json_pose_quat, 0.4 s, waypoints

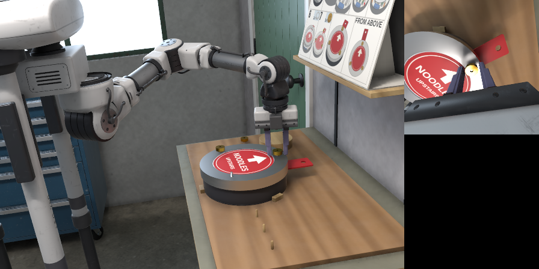R 712 5 103, 1 0 -100, 96 -26 1, 33. Base. Camera 426 -1020 564, 8 93 -35, 99 -12 -10
{"arm": {"position": [0.712, 0.005, 0.103], "rotation": [0.003, 0.795, 0.607, 0.004], "gripper": 0.033}, "base": [0.000, 0.000, 0.000]}

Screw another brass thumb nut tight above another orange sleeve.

{"arm": {"position": [0.712, 0.005, 0.102], "rotation": [0.002, 0.652, 0.758, 0.004], "gripper": 0.020}}
